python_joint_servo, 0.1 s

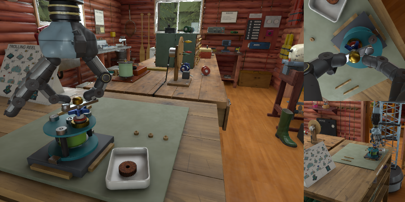R joints 3 69 7 80 -14 31 -33, 818 20 1066, 1 -1 -100, 71 70 0, 28, tips 0 -27 158, 30 124 157, 0 25 160, -30 125 157. Torso joints 936. Camera 551 377 1223, 21 -91 -35, -97 -23 1
arm.servo_j([0.050, 1.207, 0.123, 1.398, -0.237, 0.544, -0.578])
arm.gripper.move(0.028)
arm.move_thumb(0.000, -0.027, 0.158)
arm.move_index(0.030, 0.124, 0.157)
arm.move_middle(0.000, 0.025, 0.160)
arm.move_ring(-0.030, 0.125, 0.157)
torso.move(0.936)

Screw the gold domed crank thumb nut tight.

arm.servo_j([0.116, 1.221, 0.222, 1.392, -0.398, 0.570, -0.929])
arm.gripper.move(0.029)
arm.move_index(0.030, 0.125, 0.157)
arm.move_middle(0.000, 0.026, 0.160)
